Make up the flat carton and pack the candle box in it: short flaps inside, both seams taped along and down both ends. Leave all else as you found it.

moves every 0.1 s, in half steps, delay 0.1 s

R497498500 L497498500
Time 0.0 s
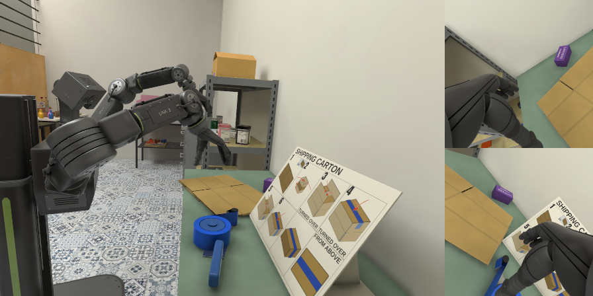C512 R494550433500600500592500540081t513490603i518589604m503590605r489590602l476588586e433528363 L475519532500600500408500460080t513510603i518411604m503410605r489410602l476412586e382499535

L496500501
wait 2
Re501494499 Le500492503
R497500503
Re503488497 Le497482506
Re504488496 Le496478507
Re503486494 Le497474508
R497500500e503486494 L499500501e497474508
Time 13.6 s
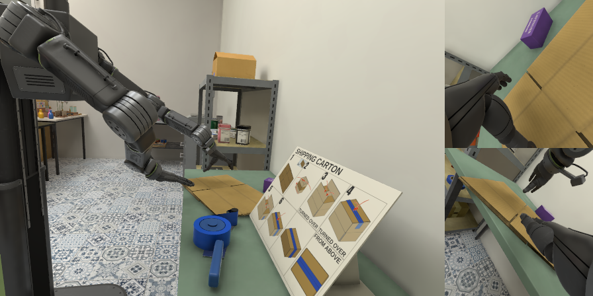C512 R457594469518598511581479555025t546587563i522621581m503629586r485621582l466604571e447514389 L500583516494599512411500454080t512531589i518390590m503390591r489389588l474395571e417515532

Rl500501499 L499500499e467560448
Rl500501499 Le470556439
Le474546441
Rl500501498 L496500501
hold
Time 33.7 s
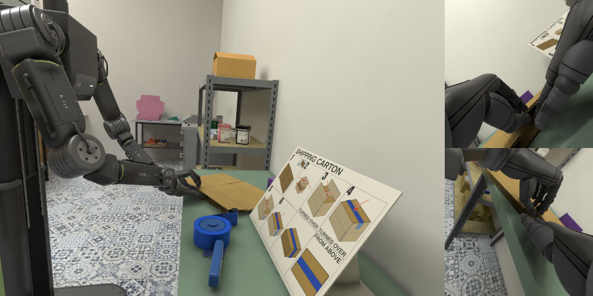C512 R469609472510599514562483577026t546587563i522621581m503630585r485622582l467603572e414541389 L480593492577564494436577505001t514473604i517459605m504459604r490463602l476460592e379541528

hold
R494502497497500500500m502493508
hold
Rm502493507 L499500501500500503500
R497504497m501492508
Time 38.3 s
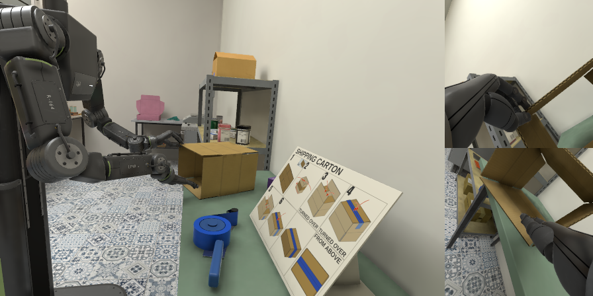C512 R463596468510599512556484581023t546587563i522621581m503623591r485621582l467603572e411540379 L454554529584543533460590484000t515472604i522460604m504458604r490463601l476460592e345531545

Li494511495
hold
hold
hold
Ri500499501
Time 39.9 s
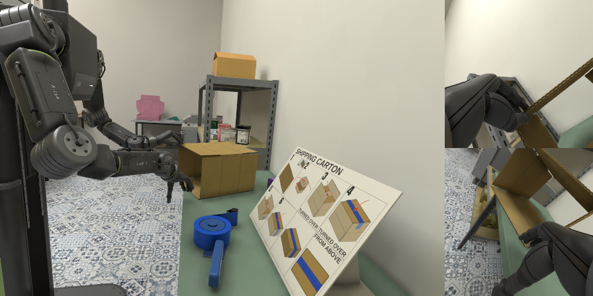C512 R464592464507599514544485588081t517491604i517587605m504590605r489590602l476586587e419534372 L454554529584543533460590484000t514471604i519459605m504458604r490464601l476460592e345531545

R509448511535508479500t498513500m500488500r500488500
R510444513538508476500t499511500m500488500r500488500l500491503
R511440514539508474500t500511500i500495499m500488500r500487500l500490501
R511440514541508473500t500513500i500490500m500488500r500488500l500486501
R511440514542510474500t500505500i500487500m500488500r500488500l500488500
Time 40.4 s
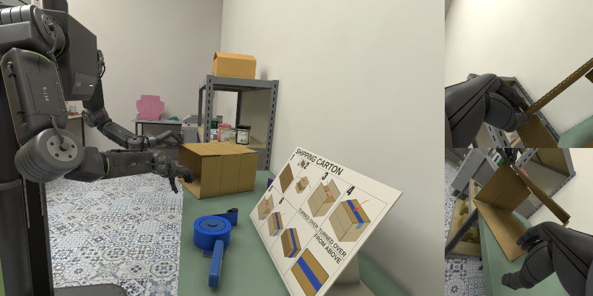C512 R466583467521592533544461581050t512510605i517574605m504571605r489571602l477573592e412536369 L454554529584543533460590484000t514471604i519459605m504458604r490464601l476460592e345531545

R511442514542510474500t500503500i500488500m500495500r500495500l500495500
R513442515541510476500t500503500i500495500m500495500r500495500l500496500
R513442515539508474500i500496500l500498500
R513442515539508474500t500502500i500499500m500499500
R513444515539508474500t501509498i500494499m500497499
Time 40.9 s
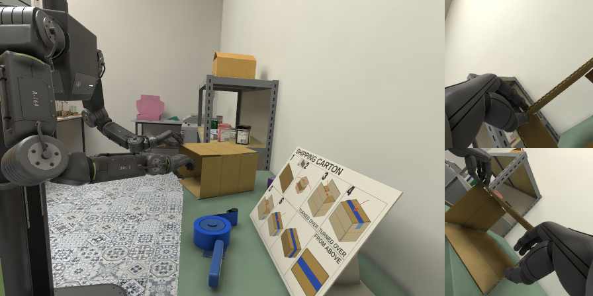C512 R469570470538574555539433563029t512519605i517560605m504560605r489560602l477561592e404539371 L454554529584543533460590484000t514471604i519459605m504458604r490464601l476460592e345531545

R513444515539510474500t500501500i500499500m500499500
R514446517537508477500
R518452521528506483500
R524456530518504490500
R530466535
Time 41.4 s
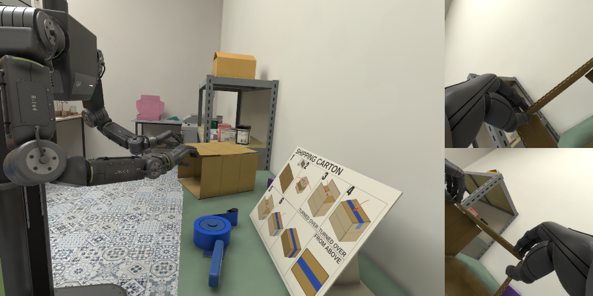C512 R473559474551551569530414542025t512521605i517558605m504559605r490559602l477561592e400542376 L454554529584543533460590484000t514471604i519459605m504458604r490464601l476460592e345531545

R533476538
R536486541 Li497513493m500506497
R536494538
R526496528
Li499512494
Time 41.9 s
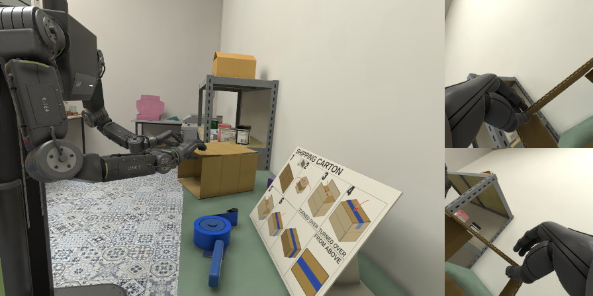C512 R480554482553547570529412538025t512520605i517558605m504559605r490559602l477561592e406543384 L454554529584543533460590484000t513471604i518459604m504458604r490464601l476460592e345531545

hold
hold
Li500511495
Rt500501500
R500502500t500506500i500496500m500495500r500495500l500495500
R504504501
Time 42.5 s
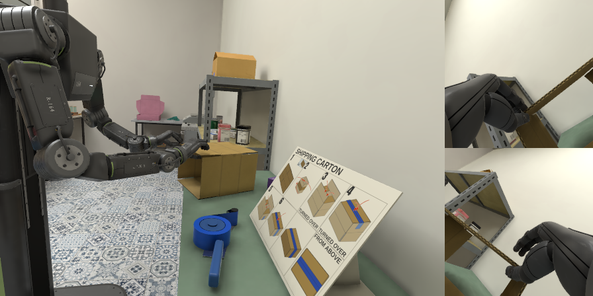C512 R482554484553547570529412538025t512521605i517558605m504559605r490559602l477561592e408543386 L454555529584543533460590484000t512471604i518459605m504458604r490464601l476460592e345531545

R504504501t500505500i500495500m499495500r500495500l500495500
Rt500505500i500495500m499495500r500495500l500495500
R500500500t500505500i500495500m500495500r500495500l500495500
Rt500505500i500495500m500495500r500495500l500495500
Rt500500499i500495500m500495500r500495500l500495500
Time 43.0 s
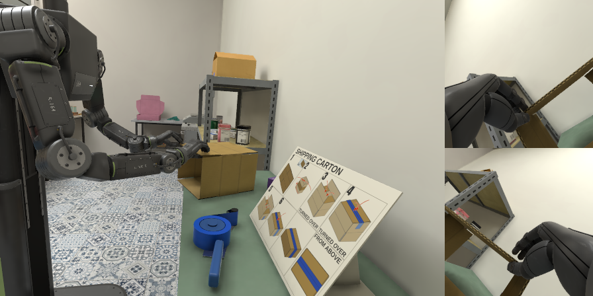C512 R482555484553547570529412538011t512528605i517552605m503551605r489551602l477553592e408542387 L454554529584543533460590484000t513471604i518459605m504458604r490464601l476460592e345531545

Ri500495500m500495500r500495500l500495500
R500484500497500500500i500495500m500495500r500495500l500495500 L501486504499516507500
R500460500493502504500i500495500m500495500r500495500l500495500 L507464510496540516500
R500430500484504510500t501505499i500498499m500499499r500495500l501495500 L516436513493548527500
R501404499477510517500t501514496i500495497m500498498 L523410508492542534500e515392605
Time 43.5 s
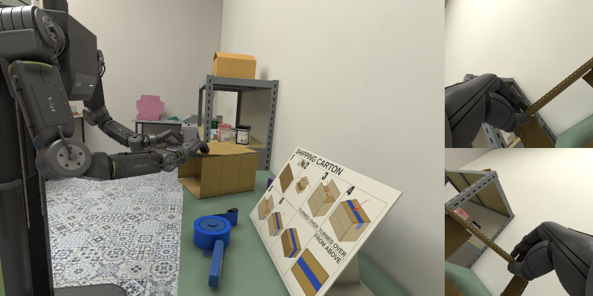C512 R483553484553549570529413539005t513527604i517545606m503544606r489544602l476546592e408542387 L455553530585546526456589487000t513471604i518459605m504459604r490464601l476460592e345527549

R496384487470516524500t502522492i500492495m501497497 L527386496493534541500i498512494e534384599
R487376470466524528500i499490495e472514548 L532374479495532545500e556370597
R480378449463530534500t502519492i499489495m501495497r501496498l500499500e496506541 L538376462497536551500
R477386432462538538500m500495498e531494531 L544386450500540554500
R485402424465542541500m500496498e557484534 L552402445503540557500m500502499
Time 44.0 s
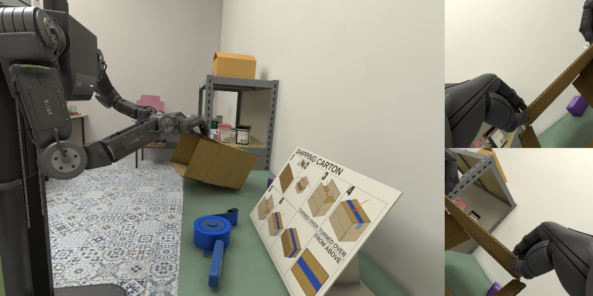C512 R482533481550569552547428551000t512531603i517544604m504543604r490540602l477542592e404544392 L461533529573568503432573497000t513471604i517459605m504461603r490464601l476460592e353504569

R498418422466540543500t503519492r500499500 L562418440505538555500
R504432453473526538500e643432484 L563438447506532551500
R517458469475518534500e712354394 L558460462504524544500
R530480476478512531500e731288352 L551476471506518537500
R537500466482514524500m500499500r500499500e672300375 L538486476503512525500
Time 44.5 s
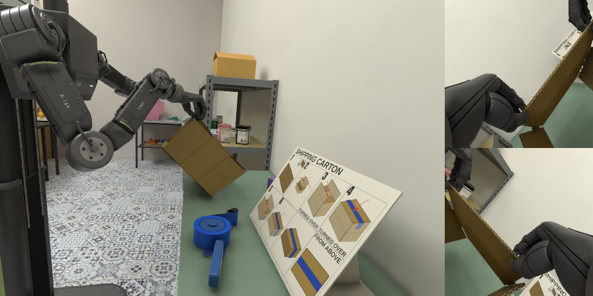C512 R480517470537589526573454551000t513531604i517544605m504541603r490538601l477541592e424536391 L472519521543590493412544516000t513472604i517459605m504462602r490464601l476460592e373493574

R528504469e593366426 Lt503480492m500499500
hold
R501498493499502504500 L497498497t500479492i499515493m500501500
hold
Lt499482493
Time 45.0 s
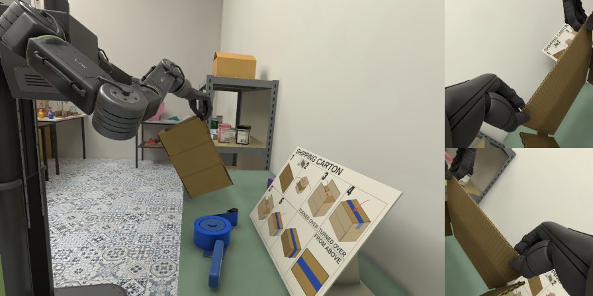C512 R484517465529594517581466549000t514532603i518545605m504542604r490537601l477541592e446511375 L476518517533594492408534521000t514470604i517458605m504461602r490464601l476460592e381493572

Rt501517493i499487494r500501500
hold
hold
R496498496
R497498494 Lt499482493m500503499
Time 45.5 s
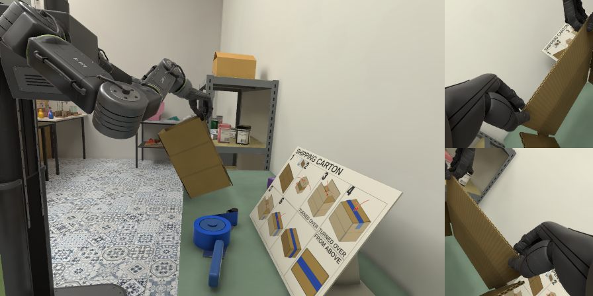C512 R485518465528594517581467549000t515532604i519545605m504541604r490538601l477541592e446510375 L477518518533594492408534521000t514470604i517458605m503461603r490464601l476460592e381493572

hold
hold
Rt498517493i497486494r500499500
Lt498482493
Rt498518492i498484493m500497499l500499500
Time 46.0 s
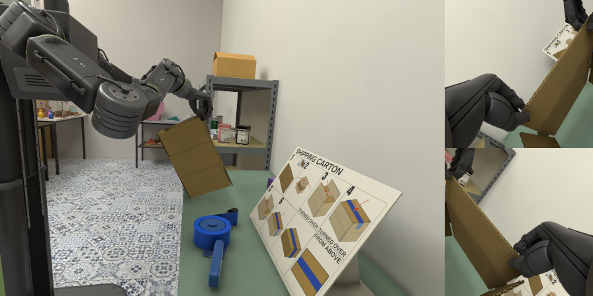C512 R485518465528594517581467549000t515533603i518545605m504542604r490538601l477541592e446510375 L477518517533594492408534521000t514471604i517458605m503462603r490464601l476460592e382493572

R506502497499500501500 L506500497501500501500
R531508494497500506500e514472494 L530508496503500508500
R554518494493500510500e520464497 L554518494504500513500
R562526491493500510500e518468498 L561526493504502513500t497482493m501503498
R558532493493500510500 L557530494503500511500
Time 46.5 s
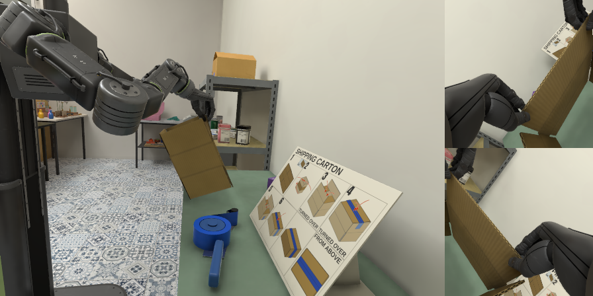C512 R488519465526595515581470549000t515533603i516545605m504542604r490537601l477540592e448507374 L480519517530595493407530521000t514471604i517458605m503462603r490464601l476460592e386495570

R552524498496500510500 L551526497503500511500
R552516504494500511500t497517492m500496498r500499499 L552518504504500513500
R567512510492500514500 L564516510504500516500
R581514512489500517500 L578518512506500520500
R592520515489500517500 L591524514506500520500
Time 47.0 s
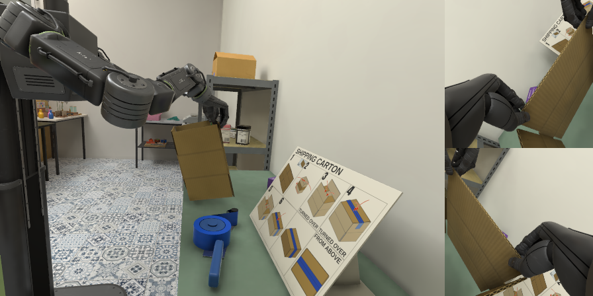C512 R500524465518598511584479551000t515533603i516545605m504541604r490537601l477540592e450504378 L492524517521598495405522522000t514471604i517458605m504462603r490464601l476460592e397497564

R598524515490500516500 L596528514506500517500t496483493
R596530514493500510500 L596532514504500513500
R591532511 L589534512
R581534510499500501500t496517493i500484493 L579534511
R568534508499500501500 L568532511501500501500
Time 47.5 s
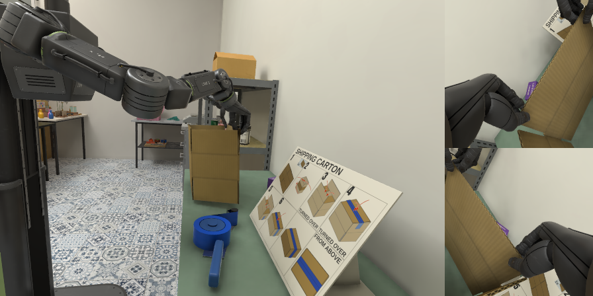C512 R519529468508600505585491552000t515533603i516545605m504541604r490537601l477540592e455500390 L510530520509600497403510522000t513471604i517458605m504462603r490464601l476460592e414497553

R552528507 L551528508t495483493m500504497
R535520504 L535520507
R520514503 L518518504
Rt495517492r501499500 Lt495484494i499517492m502505497
hold
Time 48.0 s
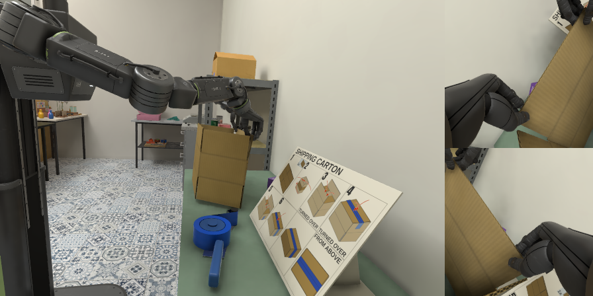C512 R529534469507600504585492552000t515533604i518545606m504541604r490537601l477540592e456498399 L521533521509600497403509522000t513470604i517458606m502462603r490464601l476460592e422496544

hold
hold
R497506506t496515494i499486494m500497499 Lt495486495i499515493m498504497
Rt497507498i499494498m500499500 Lt497493498i500507497m499502499
Rt499500500i499500500m500501500r500501500 Lt500501500i500499500m501500500
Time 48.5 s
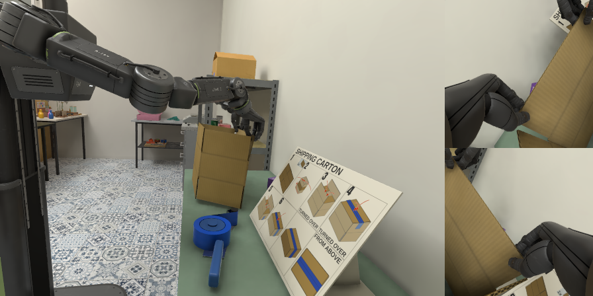C512 R530534468508600504585491551000t515532604i521545606m504541604r491537601l477540592e456498399 L521533521509600497403509522000t514470604i517458606m505461603r490464601l476460592e422496543

Rt499500500i497501500m500502500r500502500l500501500 Lm502499500r500499500l500499500
Rt499499500i499502500m500502500r500503500l500502500 Lt499502500i500499500m501498500r500498500l500498500
Rt499498500i500502500m500503500r500503500l500503500 Lt499502500i500498500m501498500r500496500l500496500
Rt499496500i500504500m500504500r500504500l500504500 Lt499503500i500493501m501493501r500493501l500494500
Rt499489500i500513499m500512500r500512501l500512500 L494498497t499510500i500485500m501489501r499482501l499484500
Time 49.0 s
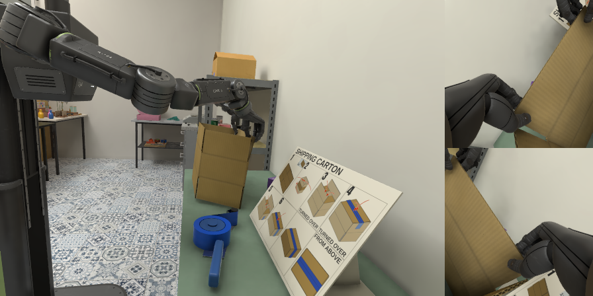C512 R530535470507600504585492552003t515530604i518548606m503544605r491540601l477543592e456498399 L522536522508600497403509522004t514474604i518455606m507458603r490461600l476457592e422496543

Rt499487500i500513499m500512500r499521502l500517500 Lt499515500i500484500m499483502r500484501l500482500
Rt499491500i500510499m500513500r499517501 Lt498515499m498489501r500484501l500486500
R499500499i500504500m500508501 Lt498511499i500494499m497492500l501492500
Rr500504499l500505500 Lt499501500m498496500r500495500
Lt500497501m498497500
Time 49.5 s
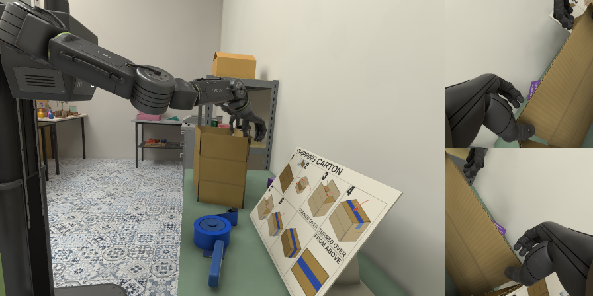C512 R530535470507600504585492552029t513518604i518561605m503559605r490560602l477560592e456498399 L521536522508600497403509522037t512490604i518439605m505442605r490441602l476438592e422496544

Lt501494501r500499500
Rl500501500 Lt501494500
Lt500495500
Lt500496500
R497464500 L499462499
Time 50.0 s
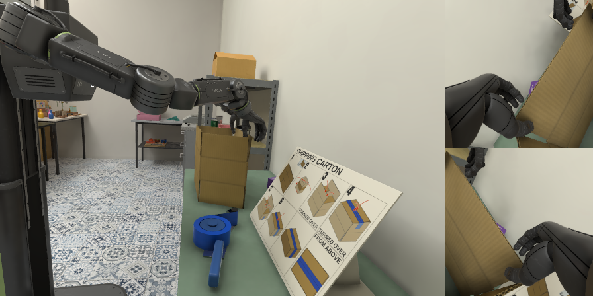C512 R530535469507600504585492552030t513518604i518561605m503560605r490561602l477562592e456498399 L521536522508600497403509522032t513484604i518439605m503439605r490439602l477438592e422496544

R497416500 L499416499
R496404499 L497404500
R496430499 L496430499
hold
hold
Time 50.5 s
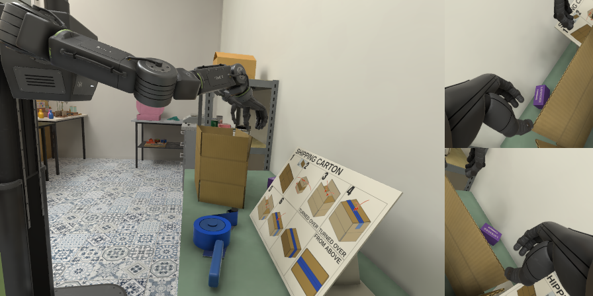C512 R529523470508600504585491552030t513518604i518561605m503560605r490561602l477562592e458494399 L521523522509600497403509522030t513482605i518439605m503439605r490439602l477438592e423492545

hold
hold
hold
hold
R494498497 L494498497
R496498499
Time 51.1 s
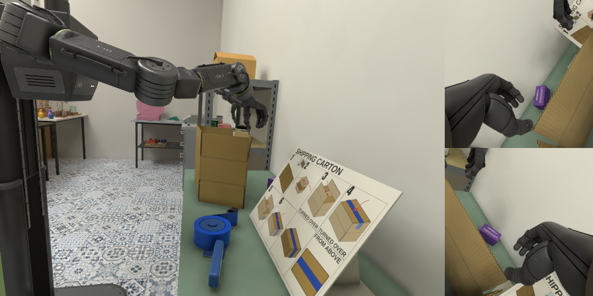C512 R530522470507600504585492552030t513518604i518561605m503560605r490561602l477562592e458493399 L521523522508600497403509522030t513482605i518439605m503439605r490439602l477438592e423491545

R496498499
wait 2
Lt500504500i500496500m500496500r500496500l500496500
Lt500510500i500491500m500490500r500490500l500490500
Lt500515500i500486500m500485500r500487500l500486499
Lt500518500i500483500m500483500r500484500l500485497
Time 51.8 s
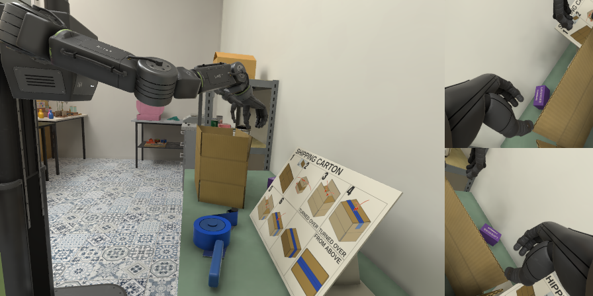C512 R529522470507600504585492552030t513518604i518561605m503560605r490561602l477562592e458493399 L521523522508600497403509522036t513485605i518436605m503436605r490436602l476434592e423491545

Lt500518499i500483500m500482500r500485500l500486495
Lt500518497i500482498m500482499r500483499l500488494
Lt500518494i500482494m500482495r500481495l501487492
Lt501518491i500484491m500483492r500483493l500486490
Lt498517489i500481487m500482487r500481488l498482484
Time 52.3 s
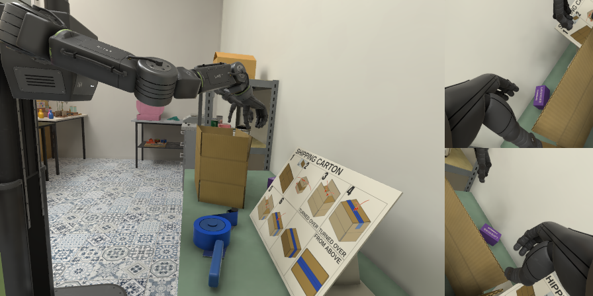C512 R529522470507600504585492552030t513518604i518561605m503560605r490561602l477562592e458493399 L521523522508600497403509522080t513511602i518408603m503409604r490410601l477413586e423491545

Lt498513490i500487490m500487490r500487492
R497496497 L496494499t500508493i500491492m500491493r500491494e504490499
R497484497e500486506 L496484499r500495496l499497496e504478499
R497468497e500470506 L497468500t501502498e504464499
R496456499e500456506 L499456499e504454496
